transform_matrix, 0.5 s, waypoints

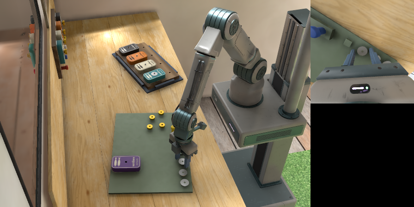R 444 265 26, 0 0 -100, -41 91 0, 44. Base. Camera 767 1180 1174, -17 -73 -66, -97 24 -1
matrix: -0.913 -0.407 -0.001 0.444 -0.407 0.913 -0.005 0.265 0.003 -0.004 -1.000 0.026; gripper: 0.044
base: 0.000 0.000 0.000

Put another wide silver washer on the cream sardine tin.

gripper: 0.028
base: 0.000 0.000 -0.001
